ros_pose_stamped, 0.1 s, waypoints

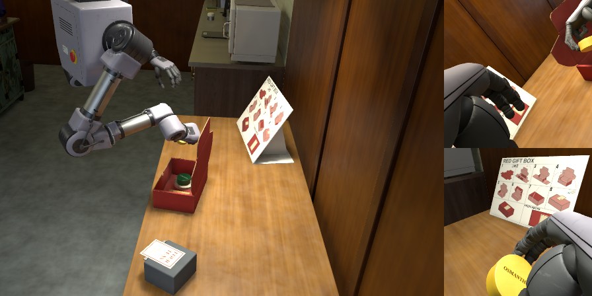R 284 -132 961, 13 65 -75, 99 -9 9, 48, tips 14 12 125, 23 76 125, 5 75 125, -12 43 56, -28 41 51. L 401 192 1050, 12 -32 -94, -32 88 -34, 52, tips 15 -13 124, 24 -81 125, 5 -80 126, -14 -81 121, -35 -81 109. Base. Camera -517 -1427 1763, 53 69 -49, 81 -59 5
right_pose: {position: {x: 0.2845, y: -0.1322, z: 0.9610}, orientation: {x: -0.678, y: -0.643, z: -0.289, w: 0.207}}
right_gripper: {position: 0.0478}
right_thumb: {thumb_x: 0.0141, thumb_y: 0.0124, thumb_z: 0.1245}
right_index: {index_x: 0.0231, index_y: 0.0758, index_z: 0.1254}
right_middle: {middle_x: 0.0050, middle_y: 0.0748, middle_z: 0.1253}
right_ring: {ring_x: -0.0118, ring_y: 0.0426, ring_z: 0.0555}
right_little: {little_x: -0.0278, little_y: 0.0406, little_z: 0.0507}
left_pose: {position: {x: 0.4007, y: 0.1923, z: 1.0500}, orientation: {x: -0.171, y: 0.970, z: -0.171, w: 0.029}}
left_gripper: {position: 0.0523}
left_thumb: {thumb_x: 0.0149, thumb_y: -0.0131, thumb_z: 0.1244}
left_index: {index_x: 0.0235, index_y: -0.0807, index_z: 0.1255}
left_middle: {middle_x: 0.0050, middle_y: -0.0802, middle_z: 0.1256}
left_ring: {ring_x: -0.0138, ring_y: -0.0806, ring_z: 0.1213}
left_little: {little_x: -0.0351, little_y: -0.0806, little_z: 0.1092}
base: {forward: 0.0000, left: 0.0000, turn_left: 0.000}

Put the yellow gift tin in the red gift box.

right_pose: {position: {x: 0.2468, y: -0.1756, z: 0.9263}, orientation: {x: -0.717, y: -0.655, z: -0.193, w: 0.144}}
right_gripper: {position: 0.0332}
right_thumb: {thumb_x: 0.0154, thumb_y: 0.0284, thumb_z: 0.1226}
right_index: {index_x: 0.0222, index_y: 0.0674, index_z: 0.1242}
right_middle: {middle_x: 0.0050, middle_y: 0.0679, middle_z: 0.1235}
right_ring: {ring_x: -0.0116, ring_y: 0.0426, ring_z: 0.0554}
right_little: {little_x: -0.0277, little_y: 0.0407, little_z: 0.0507}
left_pose: {position: {x: 0.4004, y: 0.1914, z: 1.0501}, orientation: {x: -0.171, y: 0.970, z: -0.170, w: 0.030}}
left_gripper: {position: 0.0530}
left_thumb: {thumb_x: 0.0150, thumb_y: -0.0131, thumb_z: 0.1244}
left_index: {index_x: 0.0236, index_y: -0.0807, index_z: 0.1255}
left_ring: {ring_x: -0.0140, ring_y: -0.0814, ring_z: 0.1213}
left_little: {little_x: -0.0355, little_y: -0.0804, little_z: 0.1093}
